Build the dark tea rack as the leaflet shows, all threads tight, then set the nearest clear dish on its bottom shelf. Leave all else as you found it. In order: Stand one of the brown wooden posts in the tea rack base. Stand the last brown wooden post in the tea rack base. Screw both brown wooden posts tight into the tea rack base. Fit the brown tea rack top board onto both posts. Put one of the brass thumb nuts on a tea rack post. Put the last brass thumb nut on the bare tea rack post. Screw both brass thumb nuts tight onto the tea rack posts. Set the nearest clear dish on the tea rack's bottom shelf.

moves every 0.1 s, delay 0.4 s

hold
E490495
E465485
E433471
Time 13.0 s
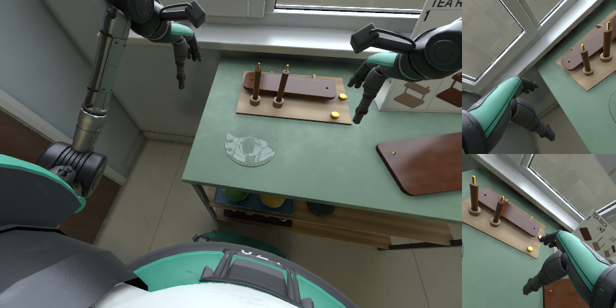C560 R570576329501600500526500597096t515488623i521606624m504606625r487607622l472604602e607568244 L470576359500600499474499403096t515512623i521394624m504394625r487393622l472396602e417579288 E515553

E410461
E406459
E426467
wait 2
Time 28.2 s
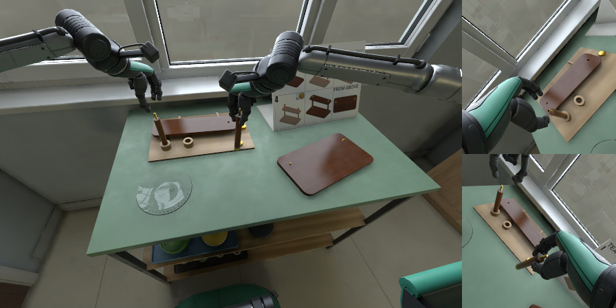C548 R508578351500600500452500588010t516534624i524558625m506560625r490543556l478542551e598529296 L444574364500600500489500401046t515484624i524423625m506423625r490460566l478461559e395526268 E489541

L500528498t500496500i500505500m500504500
L500527500i500505500m500504500
L500523500t500496500i500505500m500504500
L500515500t500496500i500505500m500504500
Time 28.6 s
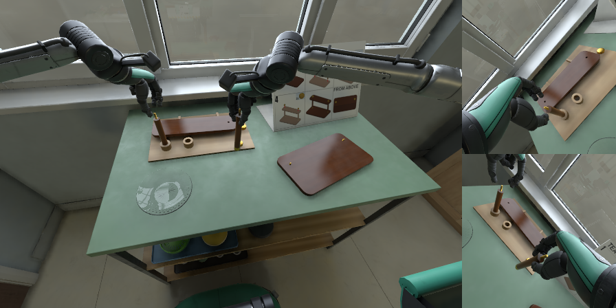C548 R508578351500600500452500588010t516534624i524558625m506560625r490543556l478542551e598529296 L444578363500600500489500401037t515480624i524428625m506427625r490460566l478461559e394527267 E489541

L500507500t500496500i500505500m500504500
Lt500496500i500505500m500504500
Lt499496500i500505500m500504500
L500500499t499496500i500505500m500504500
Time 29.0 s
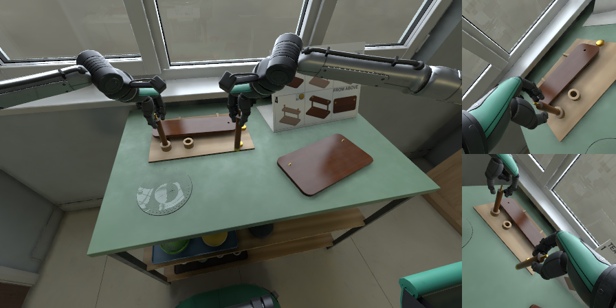C548 R508578352500600500452500588010t516534624i524558625m506560625r490543556l478542551e598529296 L444590362500600500489500401027t515475624i524435625m506432625r490460566l478461559e394531268 E489541

Lt500496500i500505500m500504500
Lt500496500i500506500m500504500
Lt500499500i500501500m501500500
Lt501493498i499503498m500501499r500500499
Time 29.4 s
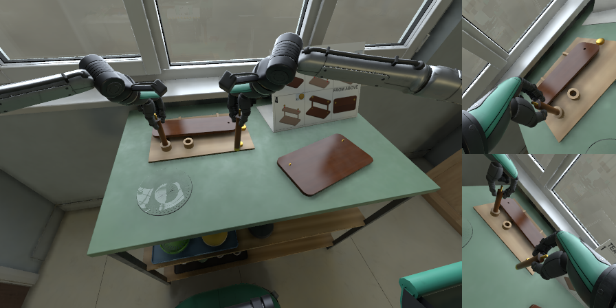C548 R508578352500600500452500588010t516534624i524558625m506560625r490543556l478542551e598529296 L444591363500600500489500401016t515470624i524441626m506437625r490460566l478461559e394532268 E489541

Lt501488496i498504497m500504498r500500497l501500498
Lt502485495i498507497m499506497
Lt501487496m500507497r500500497l501500497
L500498500i499508498r500500497
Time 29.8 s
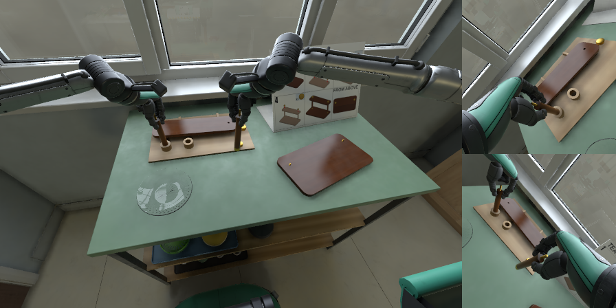C548 R508578352500600500452500588010t516534624i524558625m506560625r490543556l478542551e598529296 L444591362500600500489500401013t515469625i524444626m506439625r490460566l478461559e394532268 E489541

L500494500r500500497l500500498
L500487499r500500497l500500498
L500475496
L500467490m499507497r500499497l500499498
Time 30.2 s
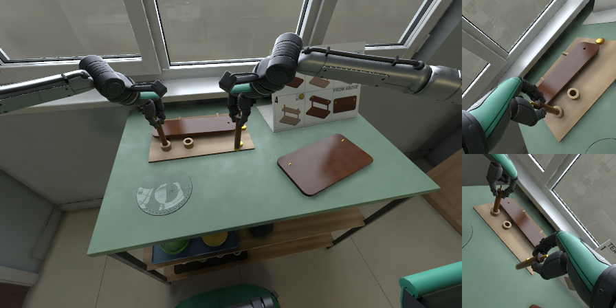C548 R508578352500600500452500588010t516534624i524558625m506560625r490543556l478542551e598529296 L444591362500600500489500401010t515467624i524444625m506439625r490460563l479460556e394532268 E489541

L500473474e486486484
L499486459r500499498l500499498e480490476
L498494453e478495471
Rt502513496i498493498m500492497 L498496457499500500500t502487496i498505498r500499498l500499498
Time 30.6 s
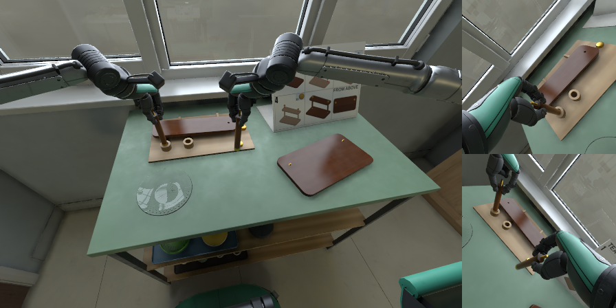C548 R508578352500600500452500588010t516534624i524558625m506560625r490543556l478542551e598529296 L444584361500600500489500401010t515467624i524445625m507439625r490460560l479460554e393530267 E489541

L498498470
L499500482
L500500492r499498499
L500499496
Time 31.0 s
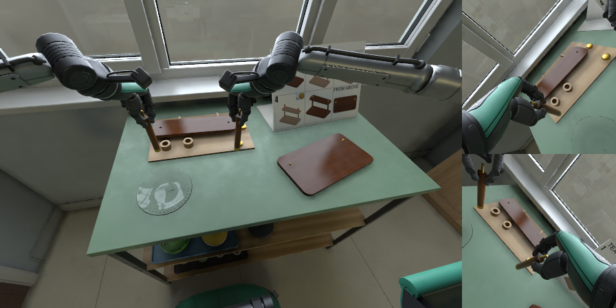C548 R508578352500600500452500588010t516534624i524558625m506560625r490543556l478542551e598529296 L444578346500600501489501401010t515467624i524445625m506439625r490459558l478459552e386526258 E489541

L500499498
hold
hold
hold
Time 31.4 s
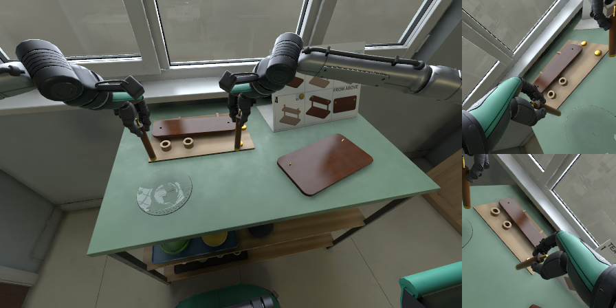C548 R508578352500600500452500588011t516533624i524558625m506560625r490543556l478542551e598529296 L443578339500600500489500401010t515467624i524445625m506439625r490458556l478458551e382527252 E489541

hold
B500497501
B499492502
B498486504
B497481506
B496476508
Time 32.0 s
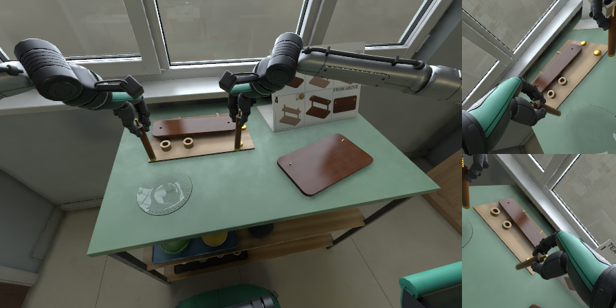C548 R508578352500600500452500588011t516533624i524558625m506560625r490543556l478542551e598529296 L443578339500600500489500401010t515467624i524445625m506439625r490457556l478458551e382526252 E489541

B495470509
B495465510
B494460512
B494456513
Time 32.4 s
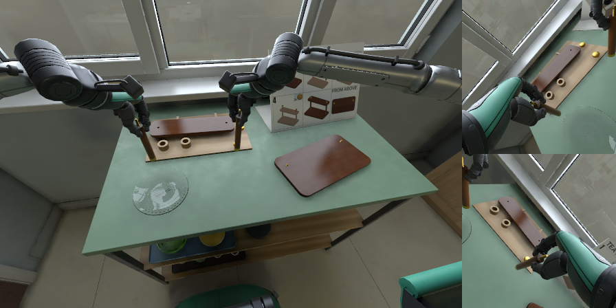C548 R508578352500600500452500588011t516533624i524558625m506560625r490543556l478542551e598529296 L443578339500600500489500401010t515467624i524445625m506439625r490457556l478458551e382526252 E489541

B493451515
B493448516
B492444517
B492442517
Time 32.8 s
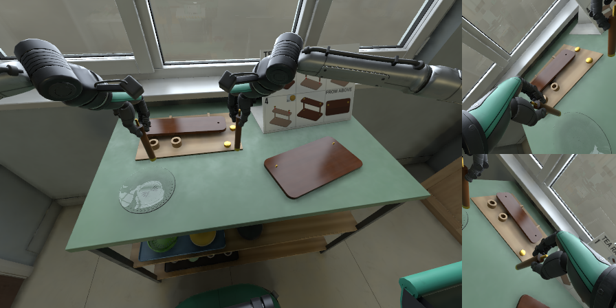C548 R508578352500600500452500588011t516533624i524558625m506560625r490543556l478542551e598529296 L443578339500600500489500401010t515467624i524445625m506439625r490457556l478458551e382527252 E489541

Rt500513496 B491439518
B491438519
B491436519
B491436519
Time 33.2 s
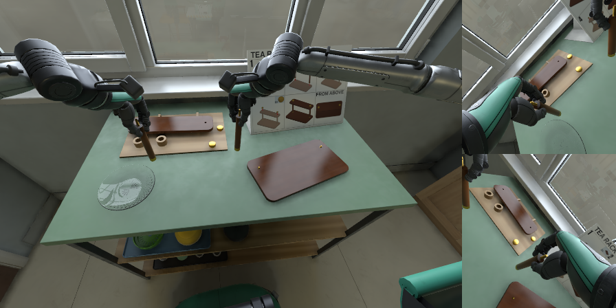C548 R508578352500600500452500588011t516533624i524558625m506560625r490543556l478542551e598529296 L443578339500600500489500401010t515467624i524445625m506439625r490457556l478458551e382527252 E489541

B491436519
B491436519
Lt501488496m500508497 B491437519
B492438519
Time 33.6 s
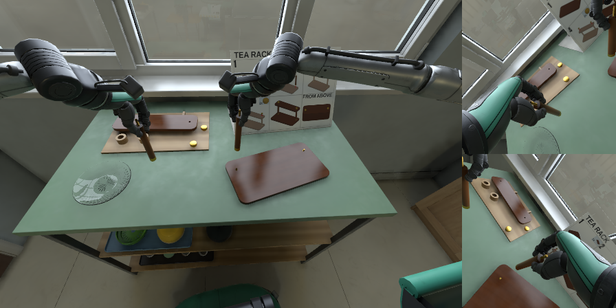C548 R508578352500600500452500588011t516533624i524558625m506560625r490543556l478542551e598529296 L443578339500600500489500401010t515467624i524445625m506439625r490457556l478458551e382527252 E489541

B492440518
B492443517
B492446516
B493449515
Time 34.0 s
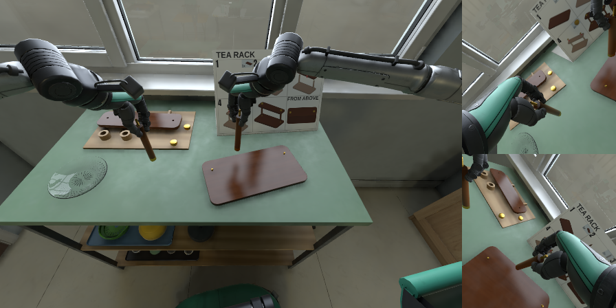C548 R508578352500600500452500588011t516533624i524558625m506560625r490543556l478542551e598529296 L443578339500600500489500401010t515467624i524445625m506439625r490457556l478458551e382527252 E489541

B493453514
B494458513
B494462512
B495466510
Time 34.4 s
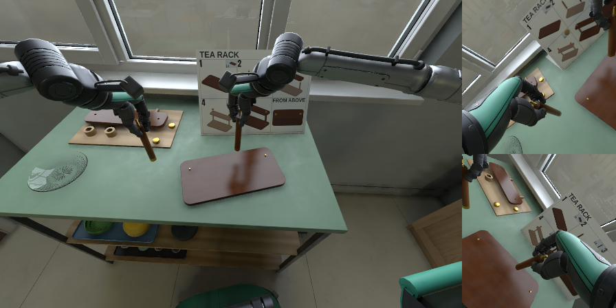C548 R508578352500600500452500588011t516533624i524558625m506560625r490543556l478542551e598529296 L443578339500600500489500401010t515467624i524445625m506440625r490457556l478458551e382526252 E489541

B496472508
B497478507
B497483505
B498488504
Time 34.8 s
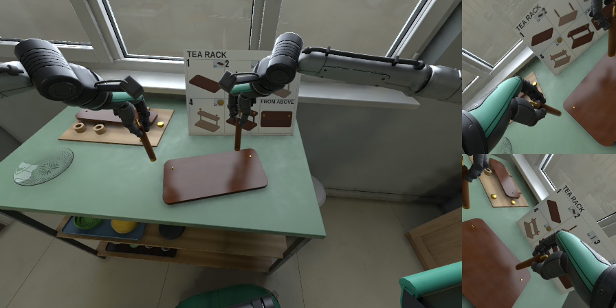C548 R508578352500600500452500588011t516533624i524558625m506560625r490543556l478542551e598529296 L443578339500600500489500401010t515467624i524445625m506440625r490457556l478458551e382527252 E489541

hold
hold
hold
hold
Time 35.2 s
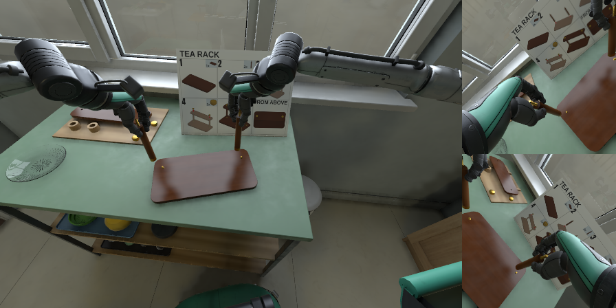C548 R508578352500600500452500588011t516533624i524558625m506560625r490543556l478542551e598529296 L443578339500600500489500401010t515467624i524445625m506440625r490457556l478458551e382526252 E489541

hold
hold
R501499500500490500500 L501499500500490500500
R501499499500479500500 L500500500500479500500
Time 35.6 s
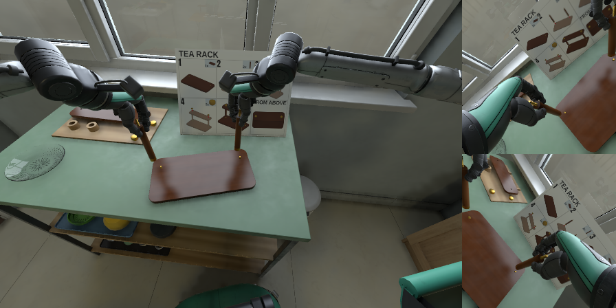C548 R508578352500600500452500588011t516533624i524558625m506560625r490543556l478542551e598529296 L443578339500600500489500401010t515467624i524445625m506440625r490457556l478458551e382526252 E489541

R502500499500467500500 L501500500500467500500
R503500499500458500500 L502501500500458500500
R502499500500452500500 L502501500500452500500e526494533
R502500499500450501500 L501501500500450500500
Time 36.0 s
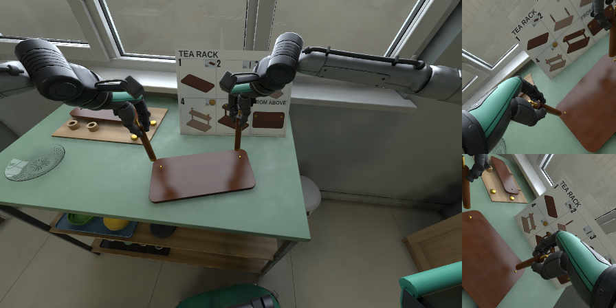C548 R508578352500600500448500586011t516533624i524558625m506560625r490543556l478542551e598529296 L443578339500600500494500400010t515467624i524445625m506440625r490457556l478458551e382526253 E489541

R501500499500450501500 L501500501500450500500
R502500499500450501500 L501501500499450500500e537498534
R501499498500449500500 L502501500498449500500e539486530
R501500498500449500500 L502501499498449501500e543473526
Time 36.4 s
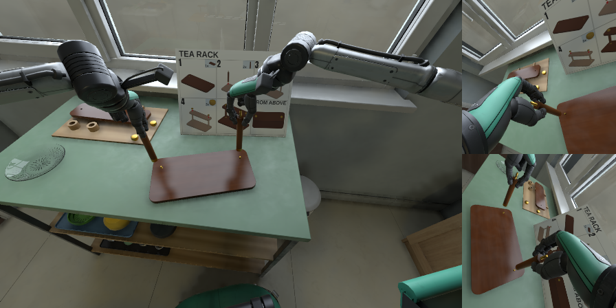C548 R509579351501600500411501546011t516533624i524558625m506560625r490543556l478542551e599531295 L444579339501600500547499412010t515467624i524445625m506440625r490457556l478458551e389526262 E489541

R501500498500449499500 L502501499499450501500e544469521
R502499498499451499500 L501499500500451501500e543471516
R501499498499460499500 L500499500500460500500e535479511
R501500498500471499500 L500499500500471500500e525487507
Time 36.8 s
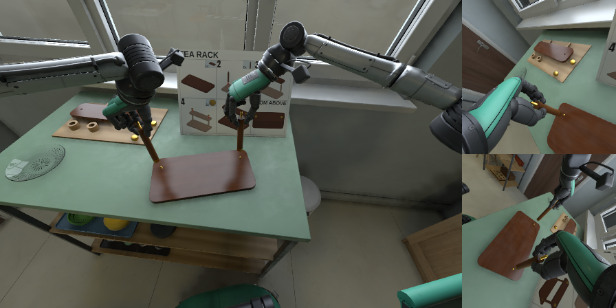C548 R510578351500600501402500478011t516533624i524558625m506560625r490543556l478542551e590535301 L444579339501600500593499463010t515467624i524445625m506440625r490457556l478458551e402523274 E489541

R501499499501483499500 L500499500500484500500e517490503
R501500499500492499500 L501500499499492500500
R501499499500497499500
hold
